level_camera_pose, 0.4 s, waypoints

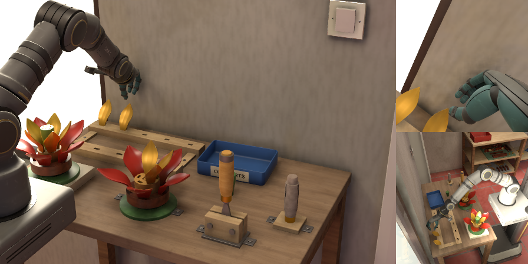R -204 667 1652, -11 94 33, 44 -26 86, 17, tips 13 24 104, 18 54 105, 3 54 105. Base. Camera 1592, -1 43 90, 100 1 0
R449667663489594533544474586017t500500500i500500500m500500500 B500500500

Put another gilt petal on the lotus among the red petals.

R449678664486596525545483588017t501501500i500499499
